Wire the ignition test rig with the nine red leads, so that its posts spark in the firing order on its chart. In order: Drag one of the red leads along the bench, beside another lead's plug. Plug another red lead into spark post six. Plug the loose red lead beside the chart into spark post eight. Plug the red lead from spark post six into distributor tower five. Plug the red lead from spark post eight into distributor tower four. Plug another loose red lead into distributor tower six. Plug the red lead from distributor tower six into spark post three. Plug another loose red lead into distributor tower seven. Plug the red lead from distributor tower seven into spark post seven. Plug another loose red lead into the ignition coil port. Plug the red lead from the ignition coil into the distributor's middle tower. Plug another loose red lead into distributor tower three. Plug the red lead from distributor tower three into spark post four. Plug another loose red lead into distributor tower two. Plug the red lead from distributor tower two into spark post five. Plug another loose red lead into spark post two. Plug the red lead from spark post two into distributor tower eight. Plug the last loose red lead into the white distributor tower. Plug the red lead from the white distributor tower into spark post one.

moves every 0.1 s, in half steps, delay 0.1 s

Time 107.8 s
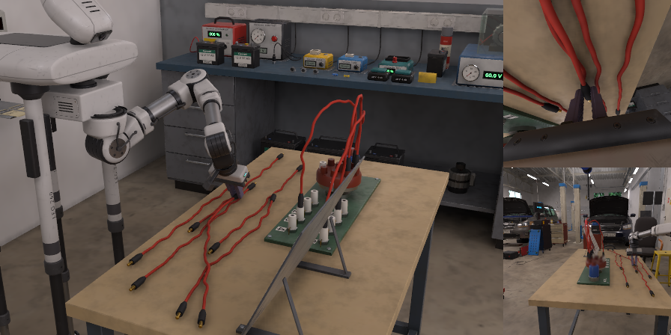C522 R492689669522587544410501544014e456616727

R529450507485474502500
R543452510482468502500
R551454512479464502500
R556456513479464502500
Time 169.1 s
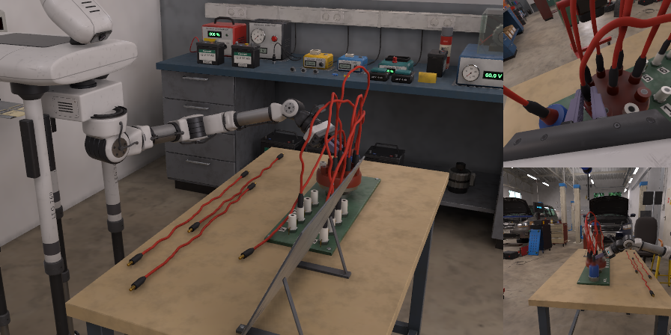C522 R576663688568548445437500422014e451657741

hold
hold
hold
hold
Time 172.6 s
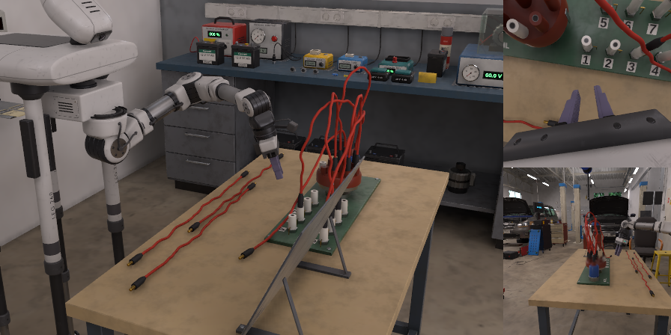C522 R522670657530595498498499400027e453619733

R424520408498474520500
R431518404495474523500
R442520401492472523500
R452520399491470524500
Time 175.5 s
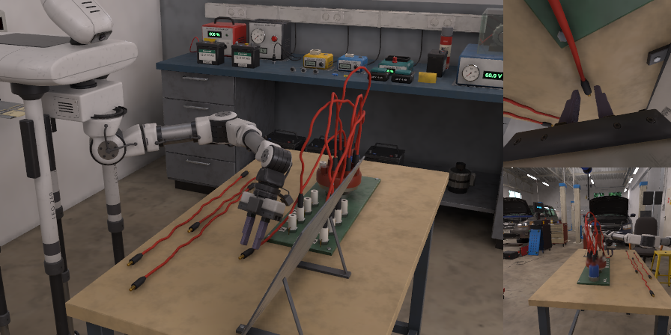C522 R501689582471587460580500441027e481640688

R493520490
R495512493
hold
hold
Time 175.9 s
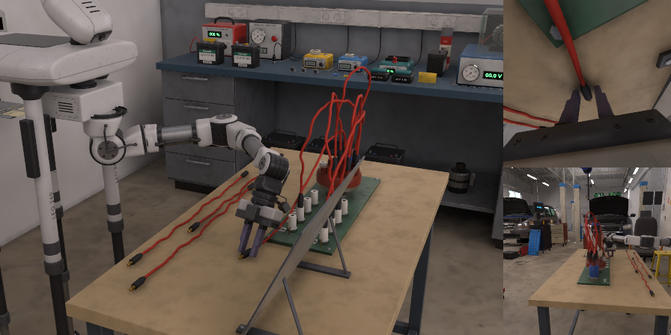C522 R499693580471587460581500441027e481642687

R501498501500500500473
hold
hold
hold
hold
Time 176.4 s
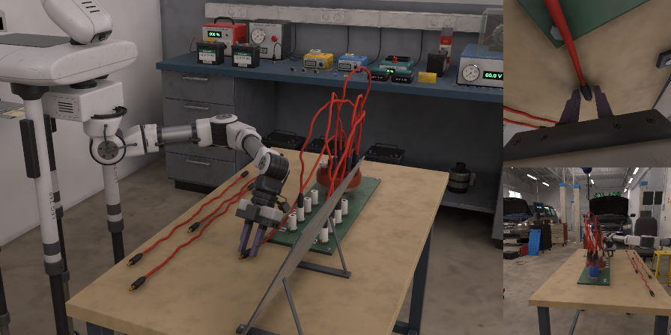C522 R499692580471587460581500441018e481642687

hold
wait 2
R500498500503504497500
R501496501505508491500
R503490503512512484500
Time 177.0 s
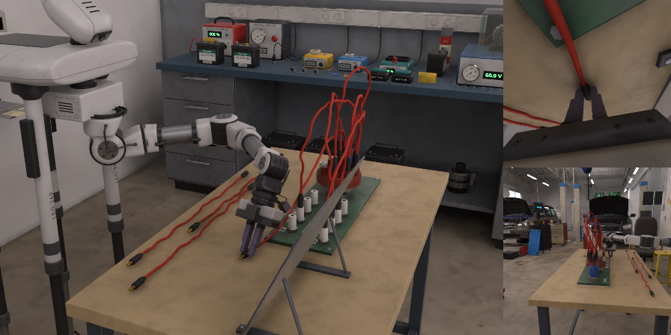C522 R499692580471588461580499440014e481642687

R503488506515516478500
R503482506517520475500
R505482507519522474500
R507480507519522474500
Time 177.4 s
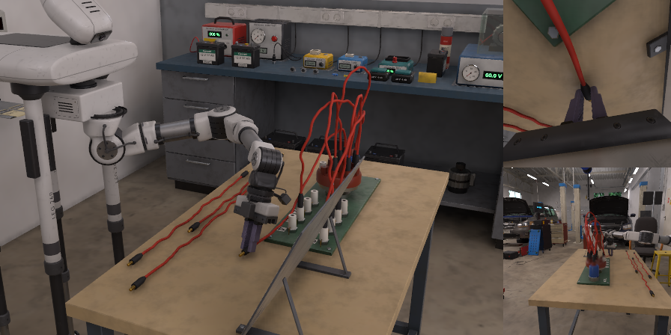C522 R500689581481594473572495431014e481635683

R509482508520522472500
R512484514520522472500
R513486518520522472500
R517486523520522472500
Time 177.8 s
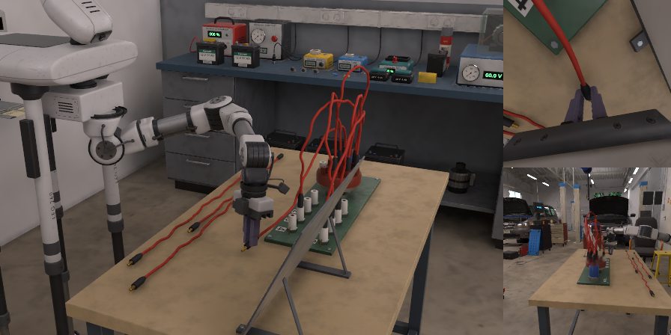C522 R502686583496599488559493420014e479626677

R518488528520522472500
R518488528520524472500e493478499
R520488526520524472500e499496501
R518488525517524472500e502506507
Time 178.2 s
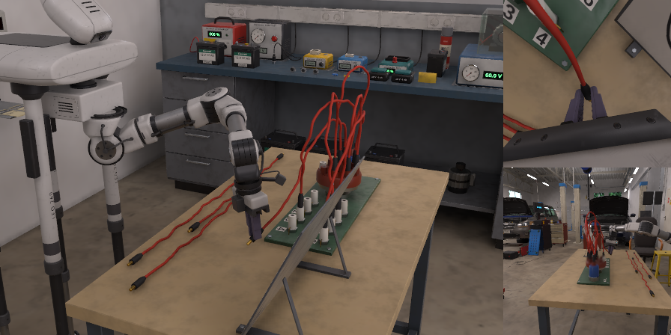C522 R505684589515599501544495410014e477619676

R520486526516526474500e503512514
R520484526512530475500e500502524
R521484527510532477500e496492531
R521484527508534480500e495494538
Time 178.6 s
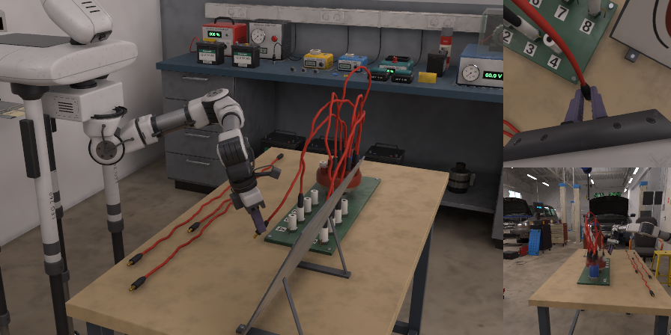C522 R509681594533594506526498403014e477621679

R521486527505534483500e499512548
R521486527502536483500e498516555
R521484525499536483500e494510560
R524482522498536482500
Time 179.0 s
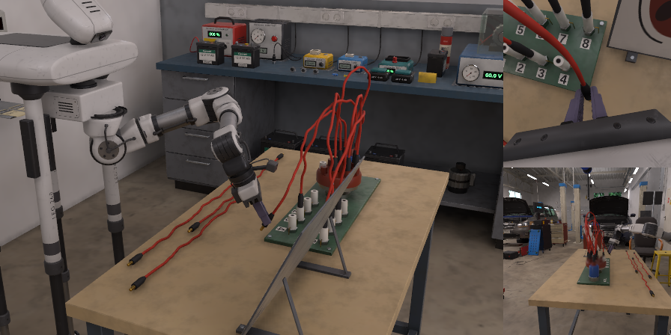C522 R513678599546589500501499400014e477621688

R526482519496534480500
R529480519493532478500
R532478516490532475500
R532480513489530476500
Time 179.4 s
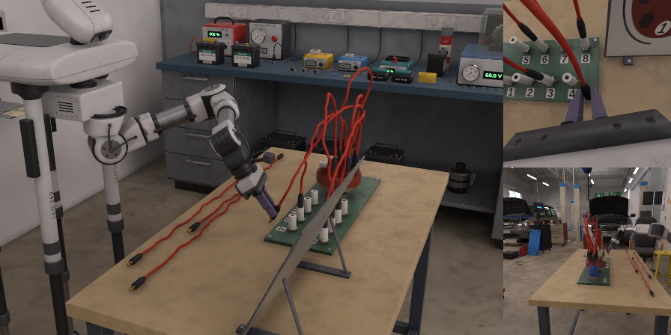C522 R519674603557581485478497402014e474622700

R530482511489530476500
R529484513488530475500
R529486513489530474500
R526488513488528475500
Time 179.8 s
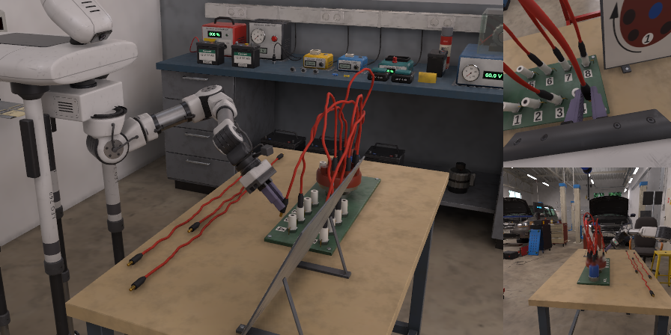C522 R525670606565568467458496409014e470625713

R523490510489528476500
R520490510489524479500
R516492509492520482500
R510494507494514486500
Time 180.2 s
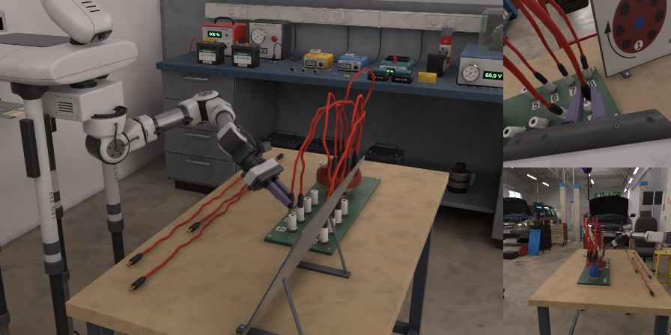C522 R529667609568555451442498418014e466632723

R507496504497510492500
hold
R501500501499502499500
hold
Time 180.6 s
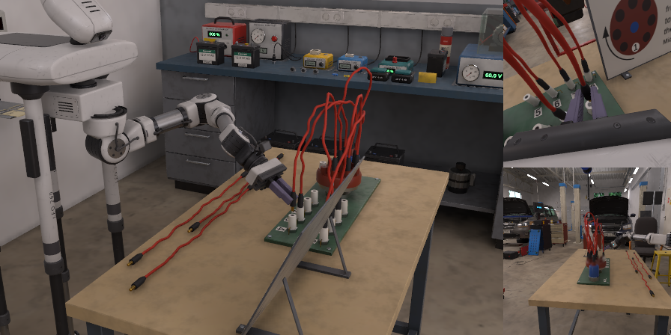C522 R530667609567550446437500422014e463635727

hold
hold
R502512504
R502524507e497510506
R502528507
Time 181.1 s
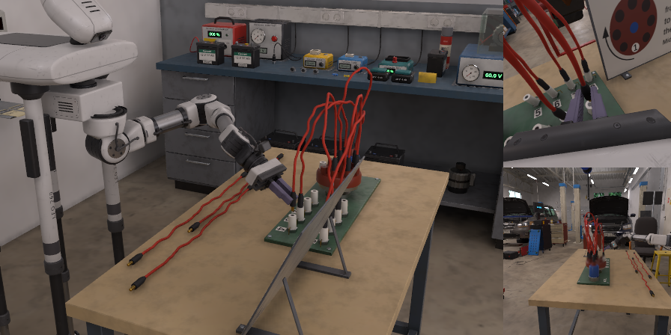C522 R530667610568550445437500422014e463636728

R500522503
R500518500
R500522500
R501524499
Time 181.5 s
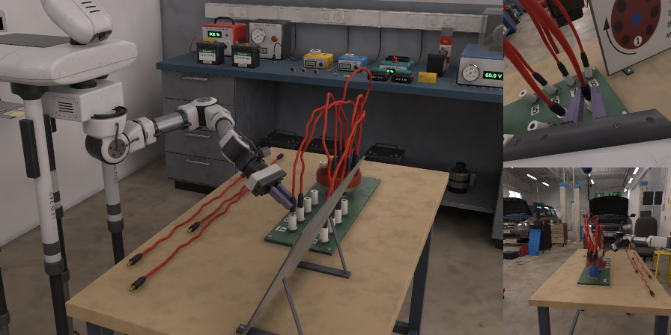C522 R531672610568549445437500422014e463639728

R501526499
R503528500
R503532500
R503528500
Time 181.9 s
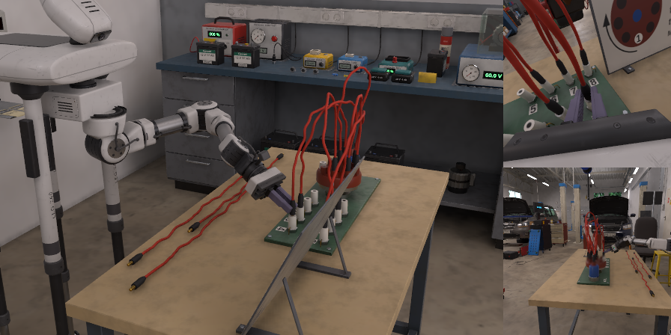C522 R530674611568548445437500422014e463643729

hold
R503514500
R503502500
R503500500
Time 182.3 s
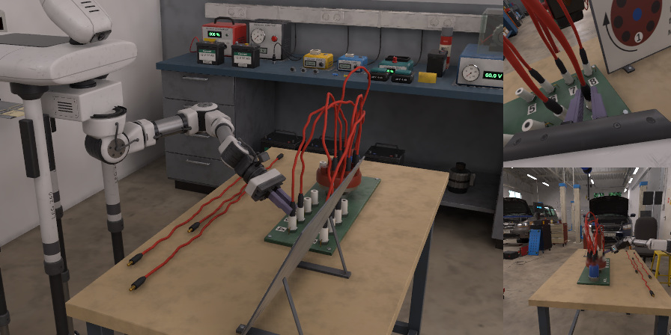C522 R530675611568548445437500422014e463644729

hold
hold
R501500499501500501512
Re500490500
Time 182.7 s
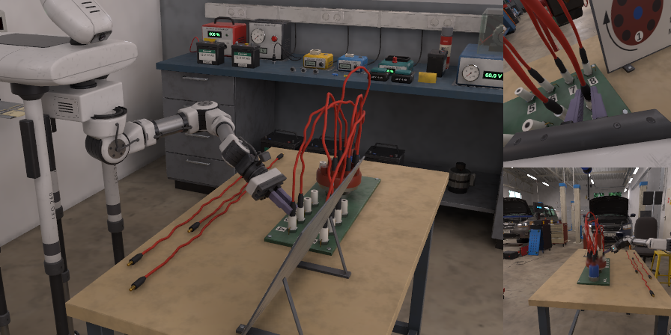C522 R531675610567549445437500422014e463642729

hold
hold
hold
R500500500
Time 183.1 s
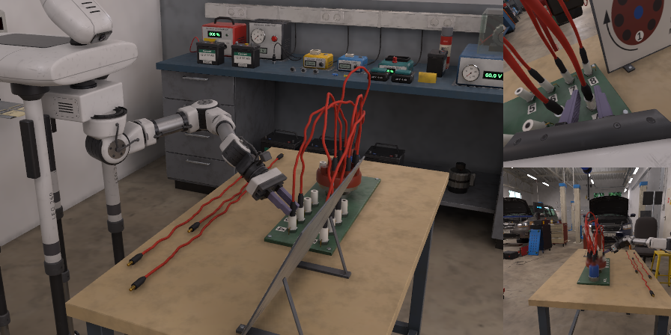C522 R531675610567550445437500422026e463641728

hold
hold
R485492511504502504500
R471486522509506508500
R459486536515510514500e466422523
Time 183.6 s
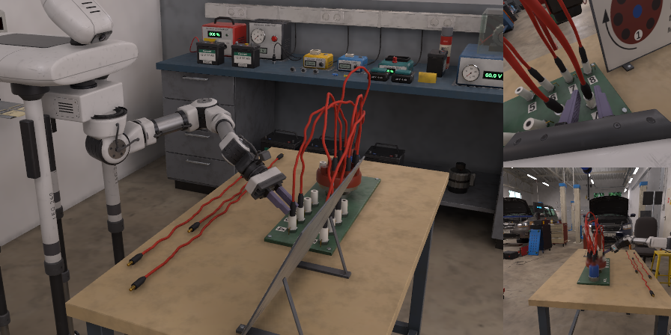C522 R529674612566552446436500423026e463640729

R454496542521514519500
R451508545525518523500
R452516543527520524500e472458512
R454522544528520526500e484494515
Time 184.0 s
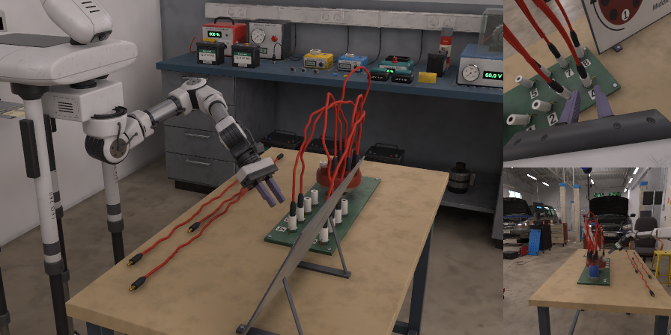C522 R520673619553567448429502430026e456624732

R455524546528522526500e491504510
R457522550529522524500e489496509
R461520554531524523500
R466518558529526521500
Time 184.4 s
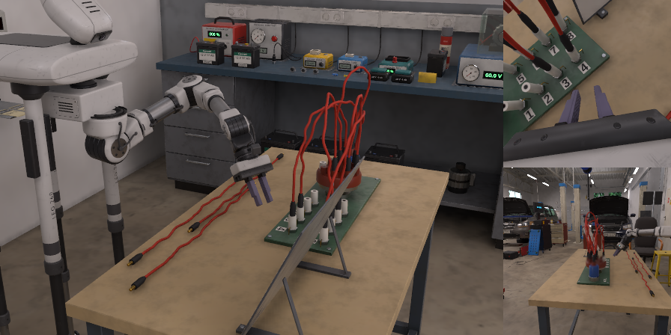C522 R511678629534583456419502441026e452622735

R472516563529526519500
R476512568529528516500
R482510573528530514500
R486510574527530512500
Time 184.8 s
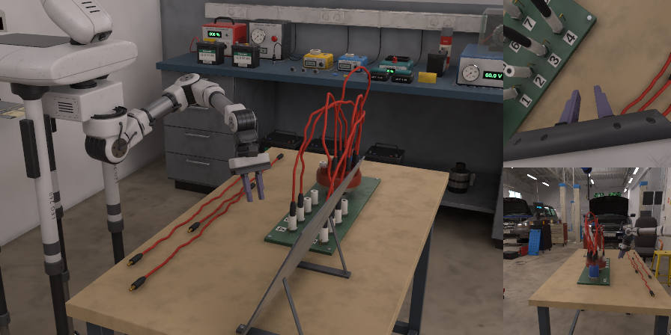C522 R505681641516594469409502458026e450621737

R489508577527530509500
R492506574529530507500
R495504574530530506500
R496504570530530503500e499506504
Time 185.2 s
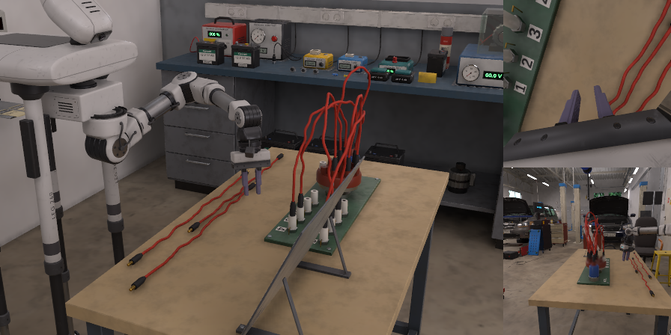C522 R503682656505599485402502478026e448620738

R497502568531530502500e500512506
R498502564531528499500e497500503
R501498561532528497500e493484499
R500498557531528496500e496500504
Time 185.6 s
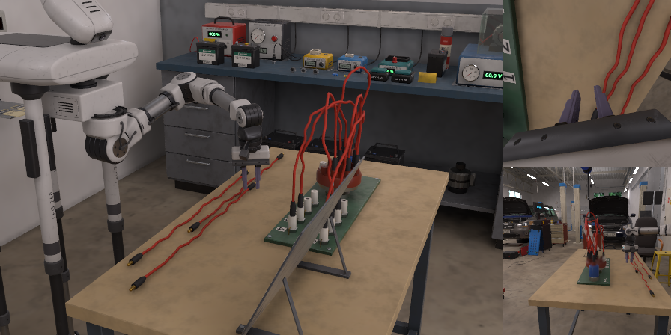C522 R502683670504600505400504499026e447620739

R500500557531528496500e497508506
R499500551531528496500e494496503
R496500545531528496500
R495500541531528496500
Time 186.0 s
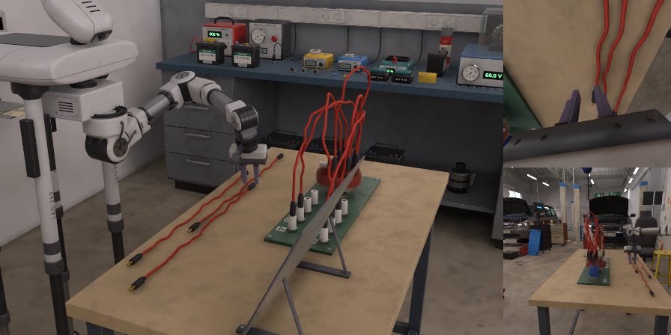C522 R502683680510596525402505520026e446620740

R493502540531528496500
R496500534527524497500
R497500527521520498500
R497500519515514498500
